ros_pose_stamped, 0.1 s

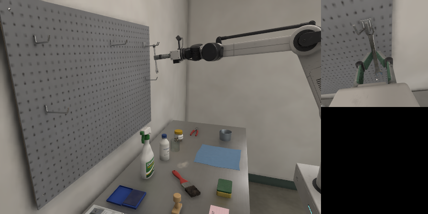R 930 -275 1455, 99 0 -13, 0 -100 -1, 13. Camera 448 927 1500, 34 -90 -26, -94 -35 -1
pose: {position: {x: 0.9300, y: -0.2752, z: 1.4546}, orientation: {x: -0.750, y: 0.001, z: -0.661, w: 0.003}}
gripper: {position: 0.0135}

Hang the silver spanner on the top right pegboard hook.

pose: {position: {x: 0.9402, y: -0.2755, z: 1.4516}, orientation: {x: -0.726, y: 0.001, z: -0.688, w: 0.004}}
gripper: {position: 0.0000}
